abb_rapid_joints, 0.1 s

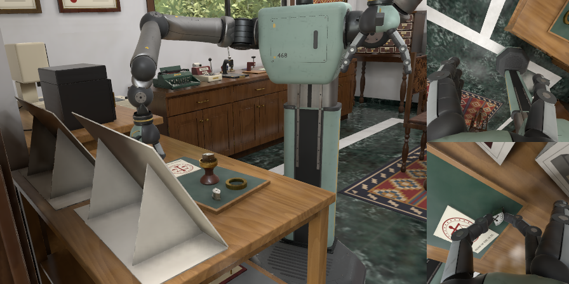R joints 104 43 -129 84 -62 13 -158, 578 -358 36, -1 0 -100, 31 -95 0, 15, tips 0 -17 145, 23 96 135, 0 16 146, -23 96 135. L joints -16 137 40 126 -71 43 -113, 404 269 331, 0 0 -100, 0 -100 0, 126, tips 0 76 145, 23 -74 147, 0 -74 147, -23 -74 147. Torso joints 725. Base. Camera 1417 334 447, -84 -45 -30, -46 89 -6
T_ROB_R: MoveAbsJ [104.2,43.4,-128.8,83.8,-62.5,13.1,-157.8], vmax, fine, tool0;
T_ROB_R: g_MoveTo 14.7;
T_ROB_R: Set_thumb [0.0,-16.5,144.7];
T_ROB_R: Set_index [23.0,95.7,135.0];
T_ROB_R: Set_middle [0.0,15.9,146.0];
T_ROB_R: Set_ring [-23.0,95.6,134.8];
T_ROB_L: MoveAbsJ [-16.5,136.5,40.2,126.1,-70.7,43.2,-112.6], vmax, fine, tool0;
T_ROB_L: g_MoveTo 126.1;
T_ROB_L: Set_thumb [0.0,75.7,144.9];
T_ROB_L: Set_index [23.0,-74.1,146.5];
T_ROB_L: Set_middle [0.0,-74.1,146.5];
T_ROB_L: Set_ring [-23.0,-74.1,146.5];
Set_torso [724.7];
Set_base [0.0,0.0,0.0];

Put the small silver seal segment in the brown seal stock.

T_ROB_R: g_MoveTo 0.4;
T_ROB_R: Set_thumb [0.0,-10.8,142.7];
T_ROB_R: Set_index [23.0,88.7,140.0];
T_ROB_R: Set_middle [0.0,7.3,143.1];
T_ROB_R: Set_ring [-23.0,88.6,139.8];
Set_base [0.0,0.1,0.0];
